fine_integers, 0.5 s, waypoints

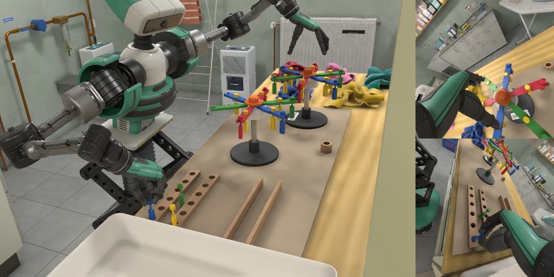R 347 -469 84, 0 0 -100, 50 87 0, 7, tips 15 36 124, 24 57 125, 6 58 125, -10 41 62, -22 40 56. L 562 274 266, 0 -1 -100, -98 -18 0, 96, tips 15 12 123, 21 -106 124, 4 -106 125, -13 -107 122, -28 -104 102. Base. Camera 851 -1135 640, -40 80 -44, 91 42 -7
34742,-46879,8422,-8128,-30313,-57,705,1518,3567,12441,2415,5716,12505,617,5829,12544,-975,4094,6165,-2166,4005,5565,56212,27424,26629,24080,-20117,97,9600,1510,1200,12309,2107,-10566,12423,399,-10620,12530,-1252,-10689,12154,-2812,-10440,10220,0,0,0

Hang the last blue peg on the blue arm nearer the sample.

34680,-46770,10366,-8127,-30313,-57,0,1591,3957,12339,2332,5592,12470,612,5657,12481,-980,4095,6148,-2141,3988,5564,56227,27436,26619,24080,-20117,96,9600,1510,1200,12309,2107,-10566,12423,399,-10620,12530,-1252,-10689,12154,-2812,-10440,10220,5,4,0
